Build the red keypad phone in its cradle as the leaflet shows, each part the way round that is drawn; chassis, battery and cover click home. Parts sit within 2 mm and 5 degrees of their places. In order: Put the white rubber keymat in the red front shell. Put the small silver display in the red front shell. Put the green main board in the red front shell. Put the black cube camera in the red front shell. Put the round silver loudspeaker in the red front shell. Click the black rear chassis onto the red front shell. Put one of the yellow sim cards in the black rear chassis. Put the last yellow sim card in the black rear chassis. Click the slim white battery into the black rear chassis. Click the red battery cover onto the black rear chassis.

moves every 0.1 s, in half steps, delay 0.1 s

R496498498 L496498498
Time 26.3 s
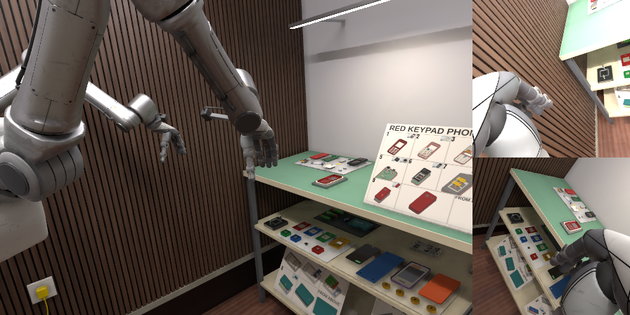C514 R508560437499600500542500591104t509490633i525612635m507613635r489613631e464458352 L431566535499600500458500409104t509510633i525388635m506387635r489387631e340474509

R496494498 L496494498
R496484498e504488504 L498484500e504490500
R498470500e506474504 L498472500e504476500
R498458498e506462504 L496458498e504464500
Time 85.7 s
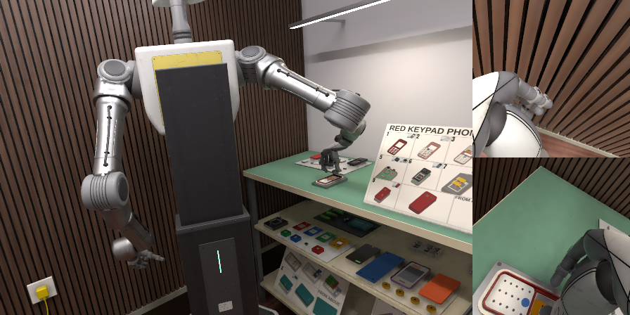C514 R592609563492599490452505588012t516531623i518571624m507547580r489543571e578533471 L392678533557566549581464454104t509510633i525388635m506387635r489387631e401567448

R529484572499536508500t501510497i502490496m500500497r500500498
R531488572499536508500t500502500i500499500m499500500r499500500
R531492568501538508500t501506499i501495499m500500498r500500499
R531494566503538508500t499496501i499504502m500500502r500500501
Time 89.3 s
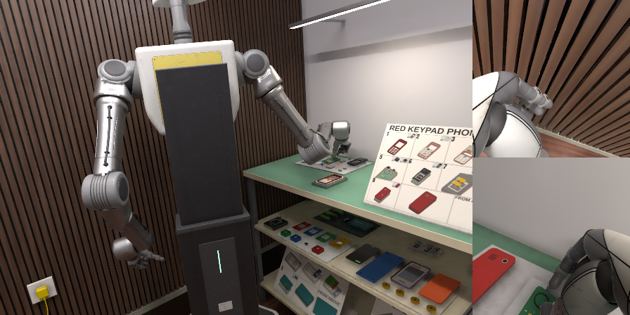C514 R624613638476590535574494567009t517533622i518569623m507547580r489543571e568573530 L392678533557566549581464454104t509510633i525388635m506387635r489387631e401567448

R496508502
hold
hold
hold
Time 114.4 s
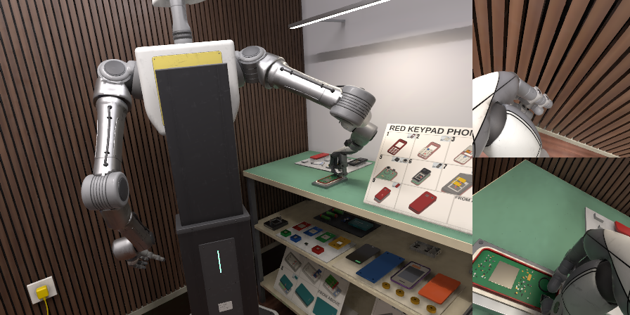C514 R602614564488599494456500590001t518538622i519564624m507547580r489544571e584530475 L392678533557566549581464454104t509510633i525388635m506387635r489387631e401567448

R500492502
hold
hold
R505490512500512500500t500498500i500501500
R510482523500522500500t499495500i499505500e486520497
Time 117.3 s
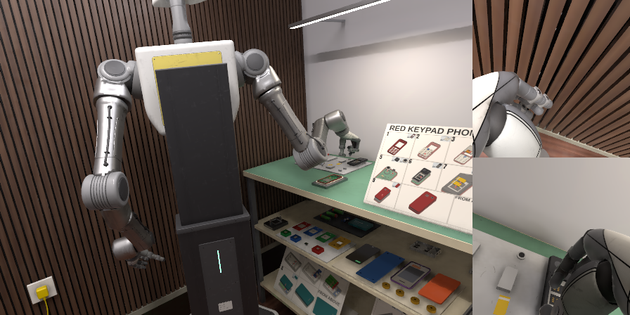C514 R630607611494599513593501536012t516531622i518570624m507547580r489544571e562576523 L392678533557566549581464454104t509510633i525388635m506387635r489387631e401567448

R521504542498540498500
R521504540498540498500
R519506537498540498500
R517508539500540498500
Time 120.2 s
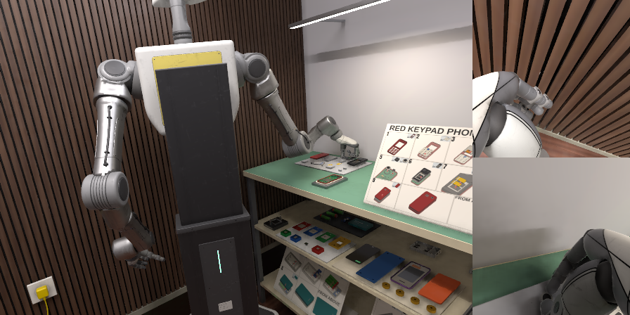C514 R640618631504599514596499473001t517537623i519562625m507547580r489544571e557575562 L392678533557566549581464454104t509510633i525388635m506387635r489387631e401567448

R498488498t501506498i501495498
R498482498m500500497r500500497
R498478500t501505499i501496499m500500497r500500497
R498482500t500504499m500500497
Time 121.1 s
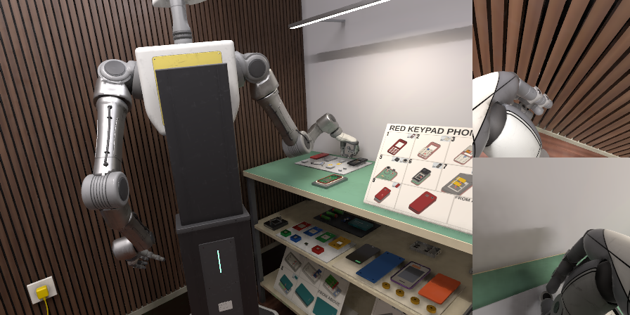C514 R640615631504599514596499473001t517538623i519562625m507547573r489545565e558575562 L392678533557566549581464454104t509510633i525388635m506387635r489387631e401567448

hold
hold
R498496498
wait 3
R498480496500498500500e509498493
R495462492500492500500
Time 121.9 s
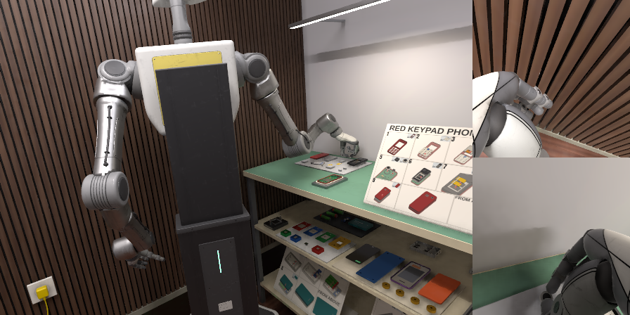C514 R640614630504599514596500473001t517538623i519562625m507547573r489545565e558575562 L392678533557566549581464454104t509510633i525388635m506387635r489387631e401567448

R486460475498482500500
R475474458496470502500
R470482450496462502500
R468486450496460500500
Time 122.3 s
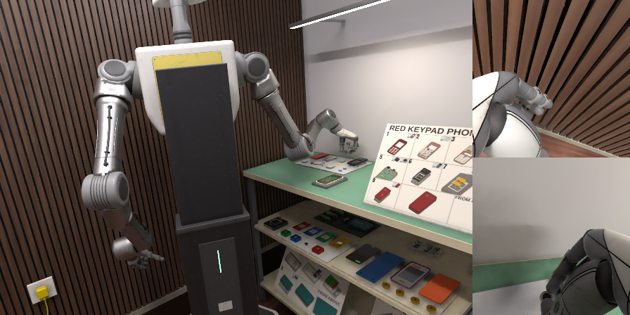C514 R637608625502599512599499489001t517538623i519562625m507547573r489545565e558577554 L392678533557566549581464454104t509510633i525388635m506387635r489387631e401567448

R470488450496460500500i500495498
R469492452496460502500t500505498
R469494452496460502500t500505498m500501499r500500499e508498410
R469494452498460500500t500505498i501495497
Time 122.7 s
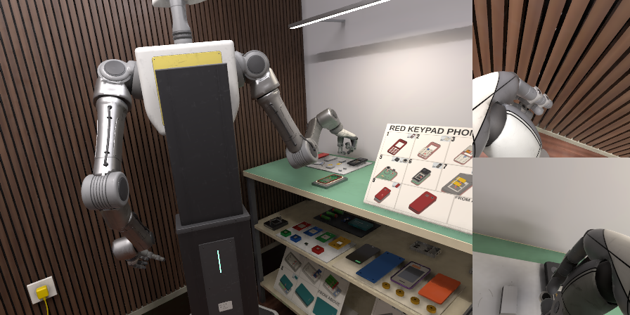C514 R630606615499600509598499517000t518538622i519562625m507547573r489545565e558579537 L392678533557566549581464454104t509510633i525388635m506387635r489387631e401567448

R470494450498460500500t500505498
R470494450496460500500
R469496452496460500500
R469500452498460500500t500501500i500499500m500500499
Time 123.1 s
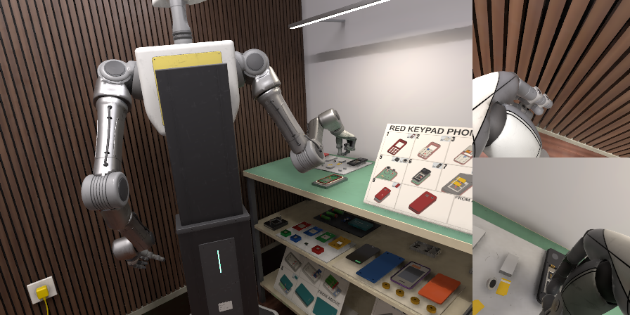C514 R624605605498600506589499545000t518542621i520558622m507548572r489545564e559577519 L392678533557566549581464454104t509510633i525388635m506387635r489387631e401567448

R470502450498460500500t499498502i499502502m500499508r500499507
R468500450496460500500t500501502i500498502
R467500452498460500500t500502501i500497501r500499506
R467500454498460500500t501505500
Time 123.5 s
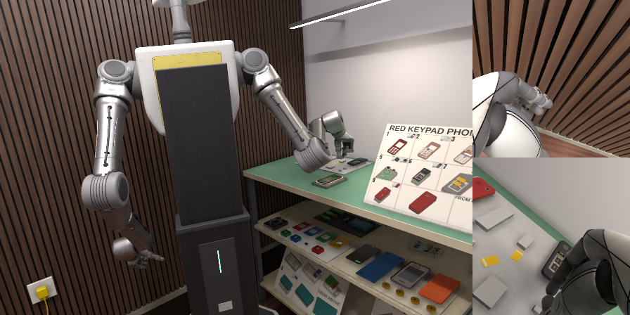C514 R617605595498600503573499568000t518542622i519558624m507546579r489544570e560572501 L392678533557566549581464454104t509510633i525388635m506387635r489387631e401567448

R465502451498460500500t500503499i500497499
R465502451498460498500t501505498i501495497m500500497r500500497
R465502451498460498500
R467504452498460498500i501495498m500500496r500500497
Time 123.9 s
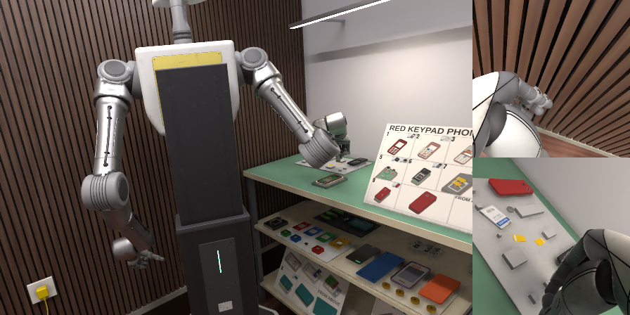C514 R610606585500600501551499586000t519544622i520556624m507547578r489543570e561562485 L392678533557566549581464454104t509510633i525388635m506387635r489387631e401567448

R467506452498460498500m500500497r500500497
R467508452500460498500m500500497r500500497
R470510450500460498500m500500497
R471514452500462498500m500500497r500501498
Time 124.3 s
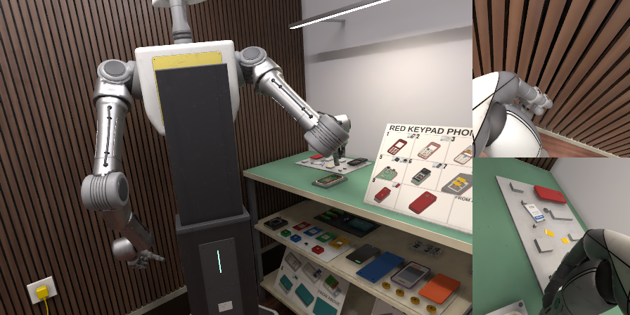C514 R604607575502600500524499597000t519544622i520556624m507547574r489543566e563550471 L392678533557566549581464454104t509510633i525388635m506387635r489387631e401567448

R473518458498466500500m500501498
R478520470498474500500
R487522485500486500500r500501499
R494520498
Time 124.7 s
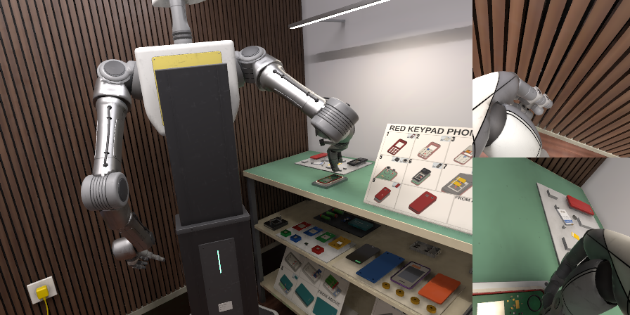C514 R599611567504600500503500600000t519544622i520556624m507548572r489544564e567537464 L392678533557566549581464454104t509510633i525388635m506387635r489387631e401567448

R498514502
hold
hold
hold
hold
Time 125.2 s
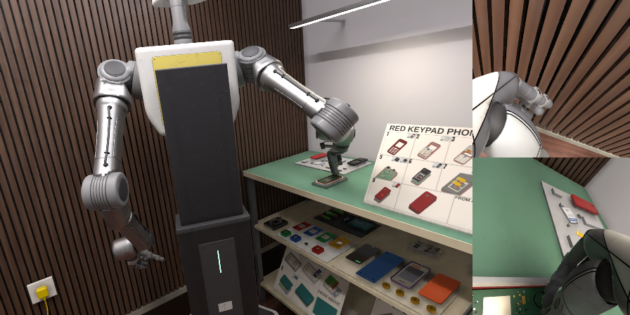C514 R599613567503600500502499600000t519544622i520556624m507548572r489545564e567537464 L392678533557566549581464454104t509510633i525388635m506387635r489387631e401567448

hold
R498500504
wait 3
R501482518500500502500t500503499i500497498r500500501
R501466538500500504500t499497500i499504499m500500502r500499503
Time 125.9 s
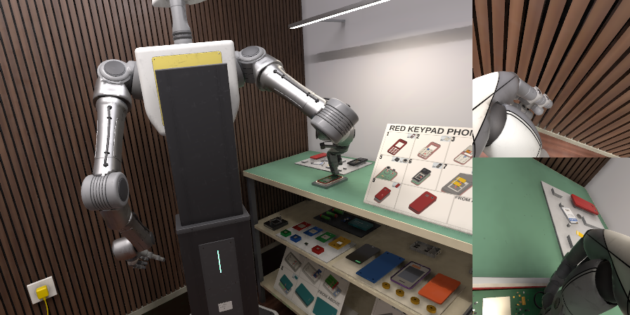C514 R599613567503600500502499600000t519544622i520556624m507548572r489545564e567538464 L392678533557566549581464454104t509510633i525388635m506387635r489387631e401567448

R505466569500502506500t499491500i499510500r500499506
R510476591499504508500t498489500i498512500m500498505r500498507
R515486605499504510500i499509500m499498505r500499505
R515492605501504512500
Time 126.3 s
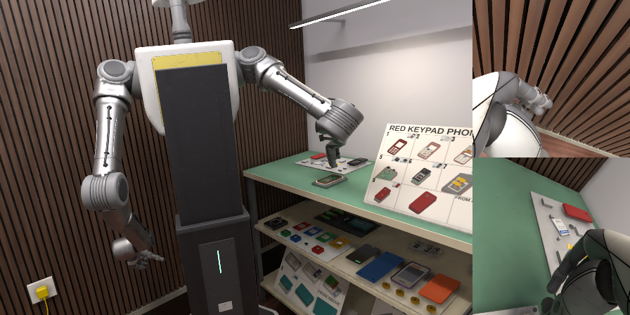C514 R600608579499600500503500600003t517537622i519564624m507547574r489544569e575540473 L392678533557566549581464454104t509510633i525388635m506387635r489387631e401567448

R514494607501504512500m500500502e541534593
R514496607501504510500m500501502
R512498609501504510500
R510502607501506510500
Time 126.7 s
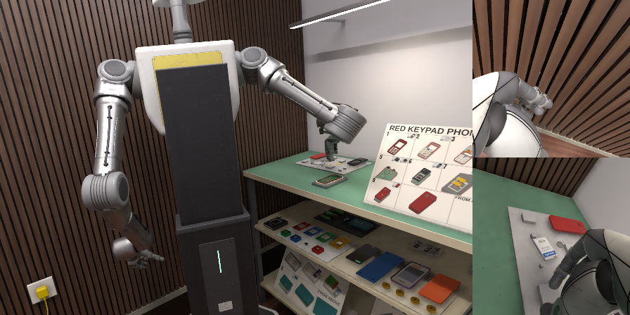C514 R603607601490599501506500600009t517533622i518569623m507546579r489543571e584546492 L392678533557566549581464454104t509510633i525388635m506387635r489387631e401567448

R508502607501506510500
R511506603501504510500
R513512599501504508500
R514520591501504508500
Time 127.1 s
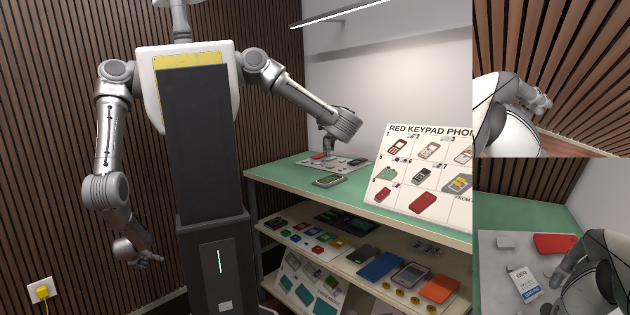C514 R606608624481598501510500600009t517532622i518569623m507546580r489543572e590550514 L392678533557566549581464454104t509510633i525388635m506387635r489387631e401567448

R508528563
R500530530
R497520508
hold
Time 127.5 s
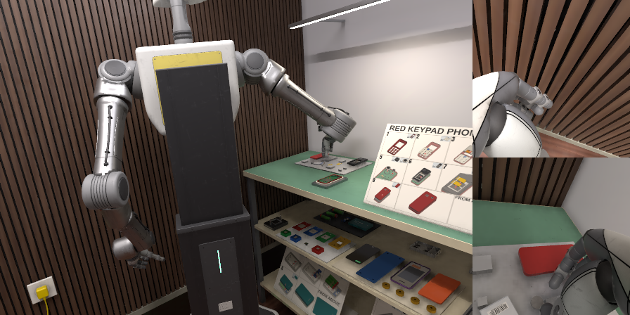C514 R608613637477597502511501599009t517532622i518569623m507546580r489543572e590553528 L392678533557566549581464454104t509510633i525388635m506387635r489387631e401567448

hold
hold
hold
hold
R498498498
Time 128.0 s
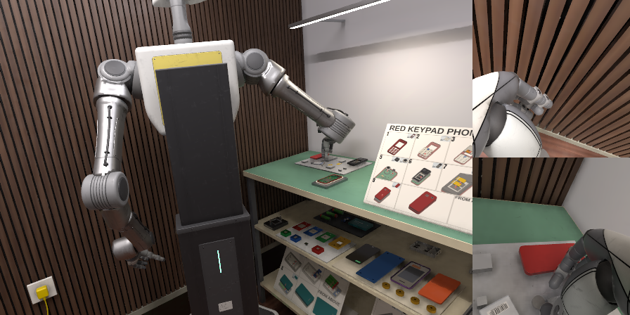C514 R607614638478597502511500599009t517532622i518569623m507546580r489543572e590554529 L392678533557566549581464454104t509510633i525388635m506387635r489387631e401567448

R496498496
hold
hold
hold
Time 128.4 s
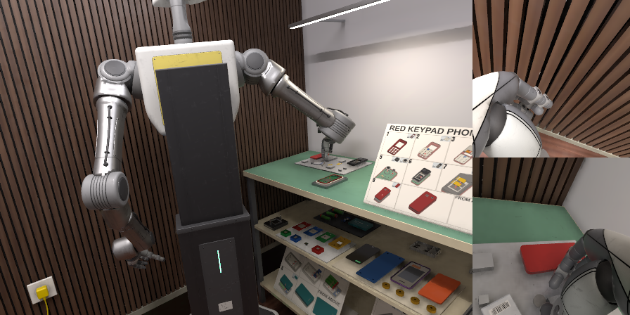C514 R607614637478598502511500599009t517532622i518569623m507546580r489543572e590554528 L392678533557566549581464454104t509510633i525388635m506387635r489387631e401567448

R494506500504504504500
R490514499506508506500
R492516499506506504500
R494512500
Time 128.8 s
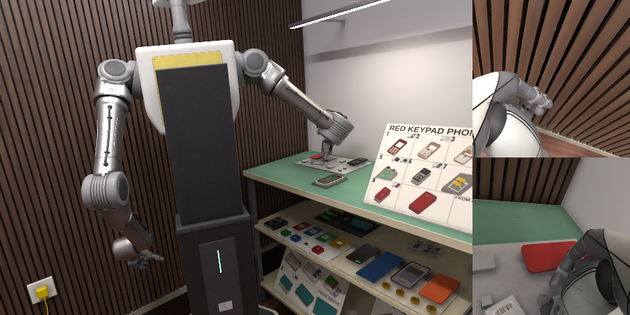C514 R606616637475597506515498599009t517532622i518569623m507546580r489543572e588556527 L392678533557566549581464454104t509510633i525388635m506387635r489387631e401567448

R496508502
R498508502
R498504500500502500500
hold
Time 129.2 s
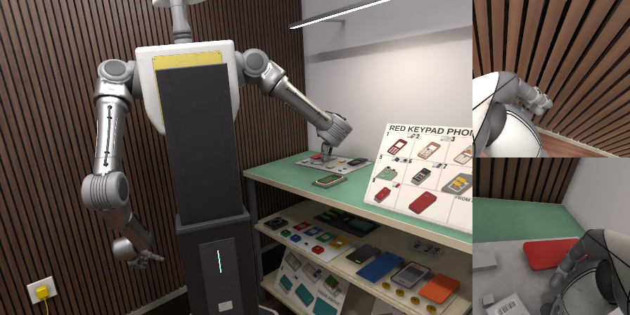C514 R606619638475597507515497599009t517533622i518569623m507546580r489543572e587557528 L392678533557566549581464454104t509510633i525388635m506387635r489387631e401567448

R498498498500500500500
Rt500501500i500499500
Rt501505500i501495500
hold
Rt501505500i500495500
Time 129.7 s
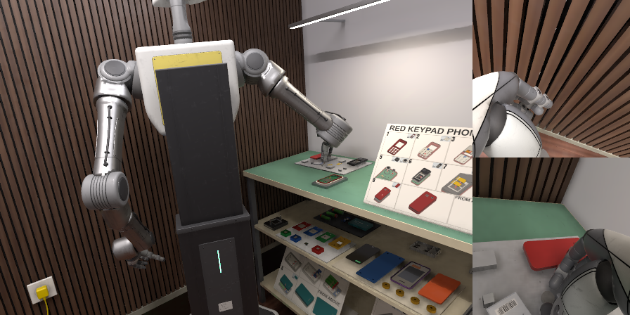C514 R606619638475597507515497599007t517534622i518568624m507546580r489543572e587557527 L392678533557566549581464454104t509510633i525388635m506387635r489387631e401567448

Rt501505500i500495500
Rt500501500i499500500
Rt500503499i500497498m500500499r500500499
Ri501497498m500500497r500500497
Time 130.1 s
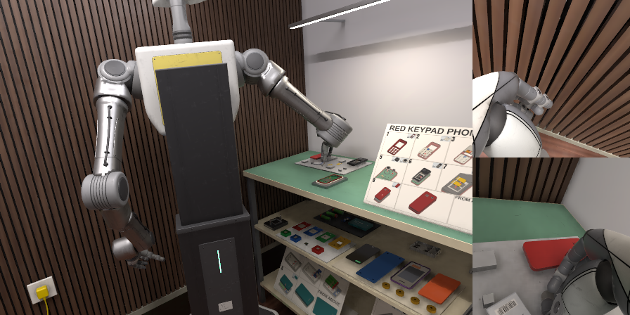C514 R606618638475597507515497599001t518538623i519564624m507546580r489543572e587557527 L392678533557566549581464454104t509510633i525388635m506387635r489387631e401567448

Rt500504499i501496499m500500496
R498494500t500504499r500500497
R498490500t500504499m500500497r500500497
R498486500t500503499m500500497r500500497
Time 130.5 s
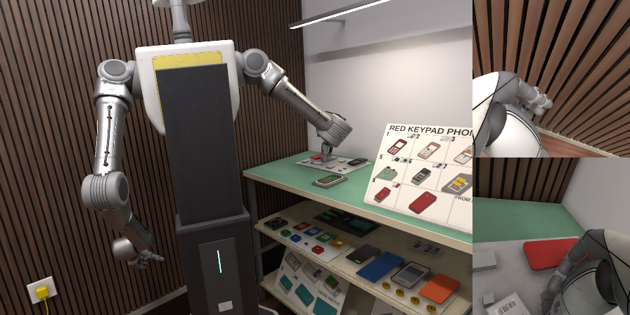C514 R606618637475597507515497599000t518538622i519563624m507547576r489543568e587557527 L392678533557566549581464454104t509510633i525388635m506387635r489387631e401567448

R498486500t500502499r500501498
R498490500m500501499
Rr500501499
Rt500503499
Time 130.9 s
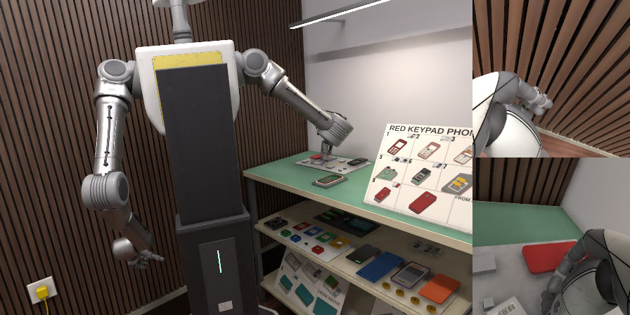C514 R606616637475597507515497599001t518538622i519563624m507547573r489544566e588556527 L392678533557566549581464454104t509510633i525388635m506387635r489387631e401567448

hold
R498496500
R496492500
R494486498500498498500
R488486493499492490500
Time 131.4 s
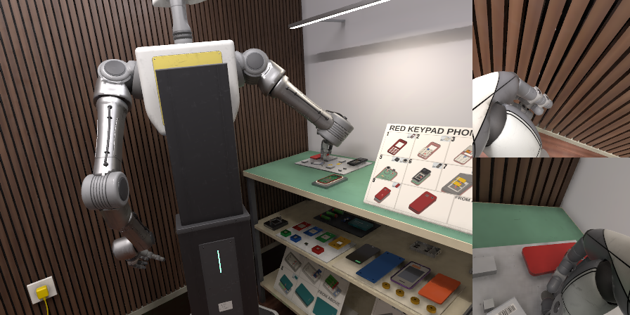C514 R606615637475597507515497599001t518538622i519563624m507547573r489545565e588556527 L392678533557566549581464454104t509510633i525388635m506387635r489387631e401567448

R481488487499484482500
R471492480498478476500
R468492474498476474500
R468494474500474472500
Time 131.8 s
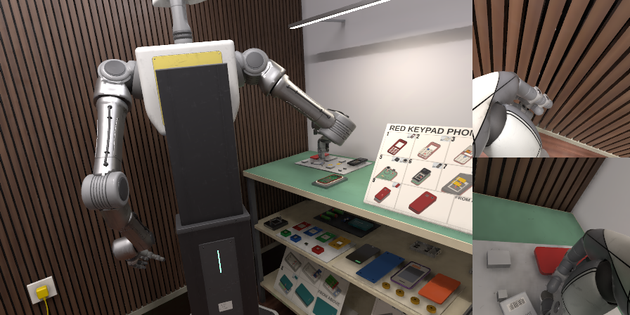C514 R602613634488599503503497600001t518538622i519563624m507547573r489545565e589555523 L392678533557566549581464454104t509510633i525388635m506387635r489387631e401567448

R470496472502474472500
R468498474504474472500t500502500
R468498474504474472500t500499501i500500501m500500507r500499507
R466498471504474472500t500503501i500497501
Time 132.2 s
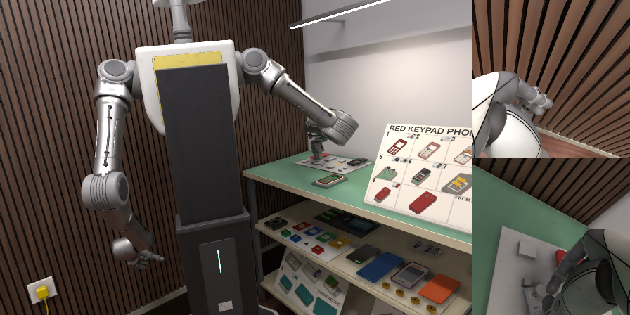C514 R596613629508600505484497599000t518541622i520560623m507547573r489545565e588554516 L392678533557566549581464454104t509510633i525388635m506387635r489387631e401567448

R468498472506476472500t501504501m500500506r500499505
R470502472508476472500i500495500e481508459
R472502472510476475500t500502499i500498499e479506458
R474502476510478477500t501504498i501495498m500500497r500500497e479506462
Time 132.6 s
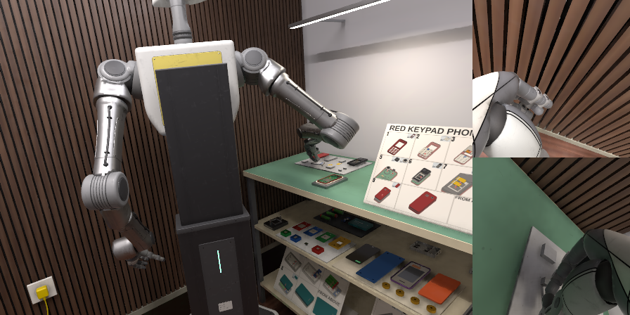C514 R591613623527596512466497594000t519544623i519558624m507547580r489543571e586554509 L392678533557566549581464454104t509510633i525388635m506387635r489387631e401567448

R479502478510484479500t501505498i501495498
R483504485512488477500m500500496r500500497
R487506487514490471500m500500497r500500497
R485504489516492467500m500500497r500500497
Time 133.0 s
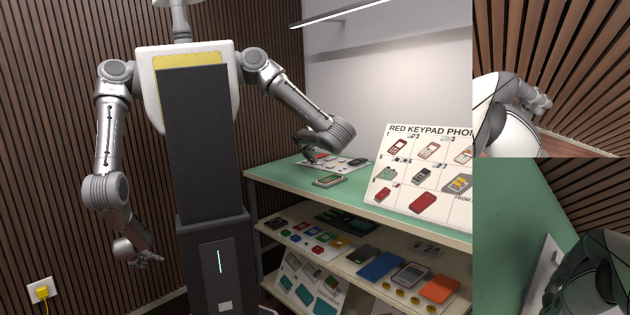C514 R588613619540588523455497589000t519545622i520557624m507547577r489543568e580557501 L392678533557566549581464454104t509510633i525388635m506387635r489387631e401567448

R483504489518492467500m500500497r500501497
R483506489518490467500m500500497
R485508489518490467500m500500497r500501498
R487508489518492471500r500501499
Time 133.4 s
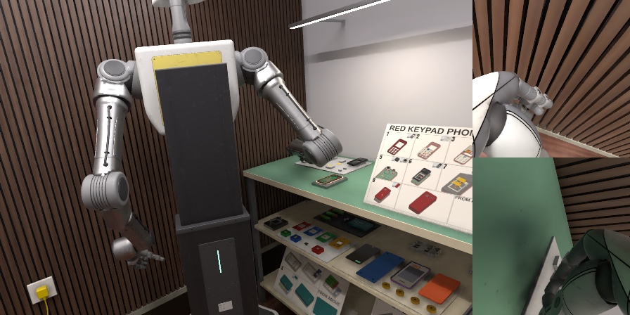C514 R585614618557573537448497586000t519545622i520557624m507547573r489544565e566564494 L392678533557566549581464454104t509510633i525388635m506387635r489387631e401567448

R491508491516494475500
R494510496509496485500
R496512500
hold
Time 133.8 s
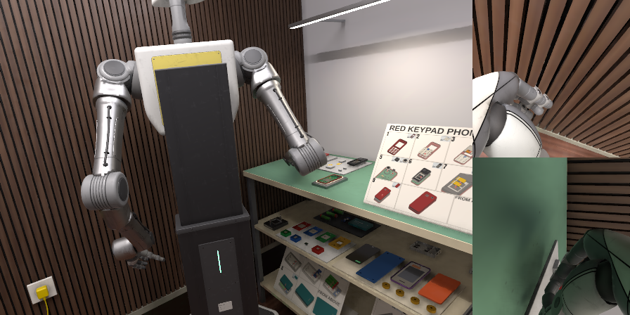C514 R584615616565561545445498583000t519545622i520557624m507547571r489545564e553570490 L392678533557566549581464454104t509510633i525388635m506387635r489387631e401567448

hold
hold
hold
R502494504495500508500t500503499i500497498m500500501
R505490508491500515500t499497499i499503499m500500502r500499503
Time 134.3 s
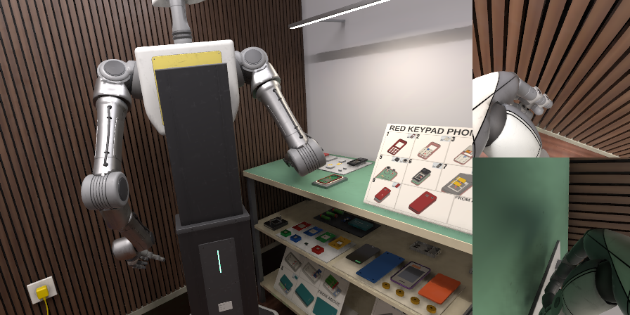C514 R584616616565561545445498583000t519545622i520557624m507547571r489545564e552570490 L392678533557566549581464454104t509510633i525388635m506387635r489387631e401567448

R509486513484500523500t498490500i498510500m500500505r500499506
R511484513480498529500t498488500i499512500r500499506
R511480515478498532500i499509500r500499505
R513482517477498534500m499500502
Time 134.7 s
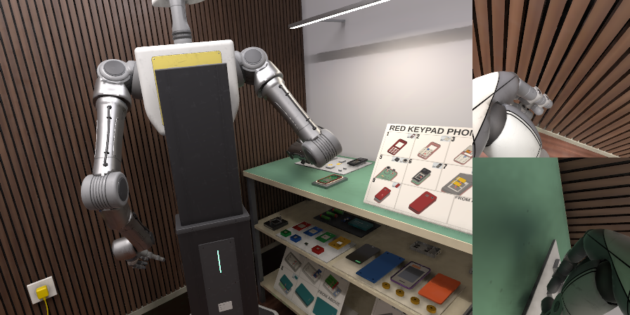C514 R586614618555573539445497583003t517537622i518565624m507547576r489544569e568562494 L392678533557566549581464454104t509510633i525388635m506387635r489387631e401567448

R516486523477500534500m499500504r500500501
R518492525477498534500
R520496528477498534500m500500502e591410575
R522496528475498534500m500500501e584402582
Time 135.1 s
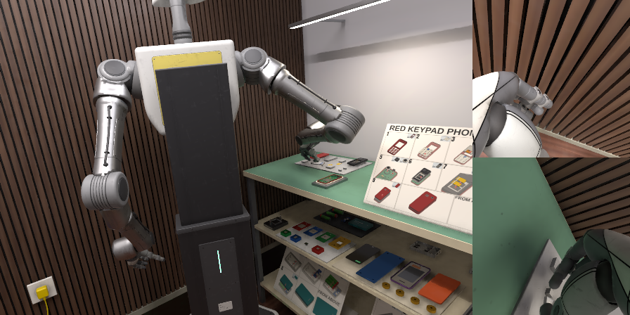C514 R588612622535590527445497583010t517532622i518569623m506547579r489543571e591546505 L392678533557566549581464454104t509510633i525388635m506387635r489387631e401567448

R522498528475500534500e576394594
R522498528477500534500e565388603
R522496526477500534500e547402606
R524496526478500532500e522448588
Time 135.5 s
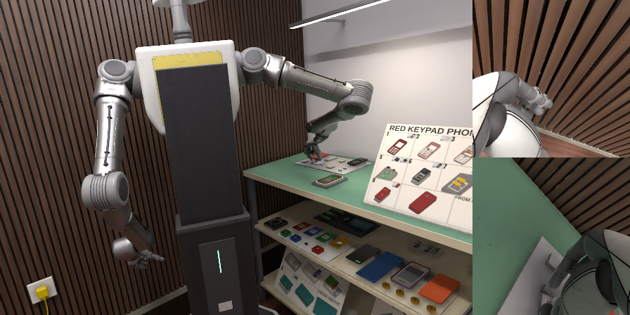C514 R592613627512599511445497583010t517532622i518569624m506547580r489544571e606525523 L392678533557566549581464454104t509510633i525388635m506387635r489387631e401567448

R522496528478500532500e499504568
R516498527477498534500e486538559
R511500521482498529500
R505502514489500519500
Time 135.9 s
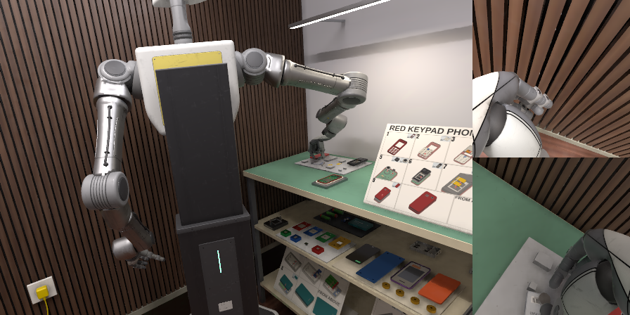C514 R596613632488599496445497584010t517532622i518569624m506547580r489544571e608522538 L392678533557566549581464454104t509510633i525388635m506387635r489387631e401567448

R502502506493500510500
hold
R498498498
hold
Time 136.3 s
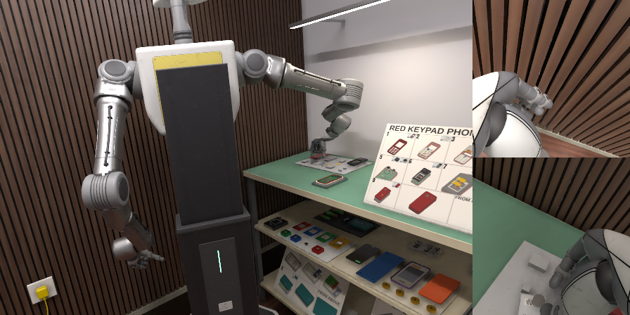C514 R597613634479597490445497583010t517532622i518569624m506547580r489544571e606526543 L392678533557566549581464454104t509510633i525388635m506387635r489387631e401567448

R496500498
R494506496
R490510493
R490512493
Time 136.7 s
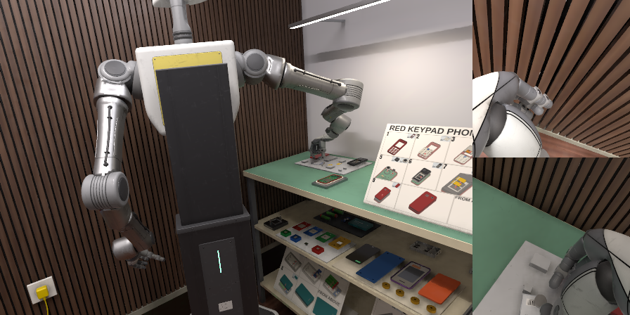C514 R596614633479597490445497583010t517532622i518569624m506547580r489544571e606527543 L392678533557566549581464454104t509510633i525388635m506387635r489387631e401567448

R492512493
R494510496
R496506498
hold
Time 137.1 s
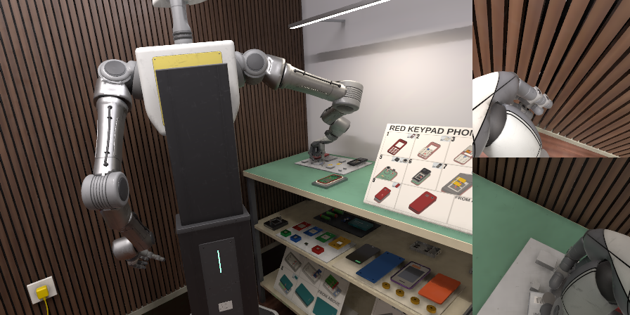C514 R595616632480597490445497583010t517532622i518569624m506547580r489544571e605528542 L392678533557566549581464454104t509510633i525388635m506387635r489387631e401567448

hold
hold
R500498500
Rt500502500i500499500
Rt501505500i500495500
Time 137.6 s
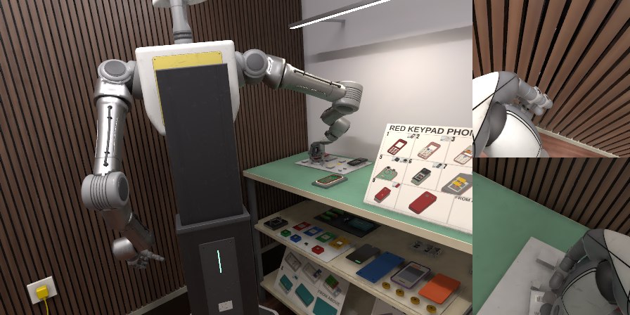C514 R595617632480597490445497583010t517532622i518569624m506547580r489544571e605529543 L392678533557566549581464454104t509510633i525388635m506387635r489387631e401567448

Rt501505500
R498498500t501505500i501495500
Rt501505500i501495500
Rt501505500i501495500
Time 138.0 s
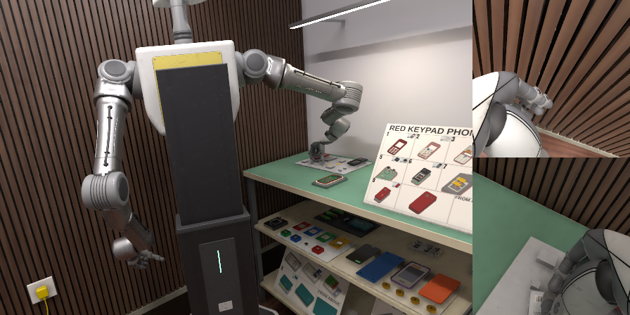C514 R595617632480597490445497583002t518538622i519565624m506547580r489544571e605529543 L392678533557566549581464454104t509510633i525388635m506387635r489387631e401567448

Rt500501500i500499500
Rt500504498i500497498m500500499r500500499
Rm500500497r500500497
Rt500505498i500496498
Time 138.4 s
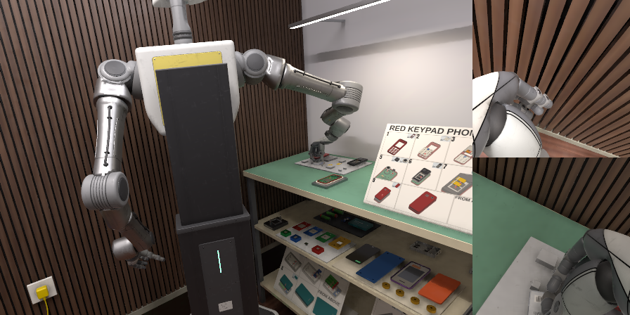C514 R595617632480597490445497583001t518538623i519564624m506547580r489544571e605529543 L392678533557566549581464454104t509510633i525388635m506387635r489387631e401567448

Rm500500496r500500497
Rm500500497r500500497
Rm500500497r500501498
hold
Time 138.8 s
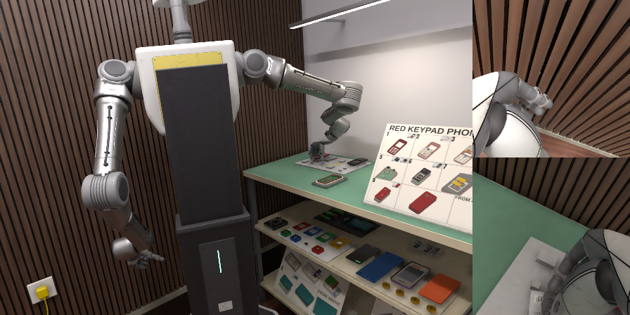C514 R595617632480597490445497583001t518538623i519564624m507547575r489544567e605529543 L392678533557566549581464454104t509510633i525388635m506387635r489387631e401567448

hold
R498496500
R498494500
R498492500
Rt500504499
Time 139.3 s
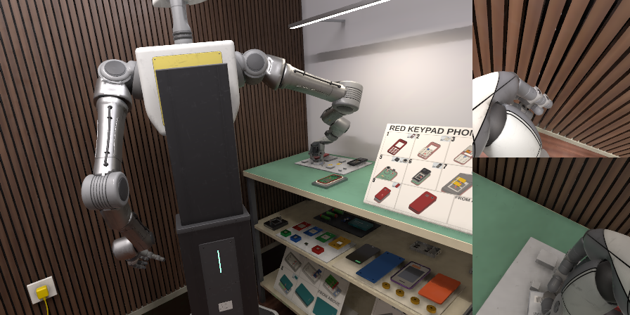C514 R595617633480597490445497583001t518539623i519564624m507547574r489544566e605528543 L392678533557566549581464454104t509510633i525388635m506387635r489387631e401567448

Rt500504499
Rt500504499
Rt500504499
R498498496
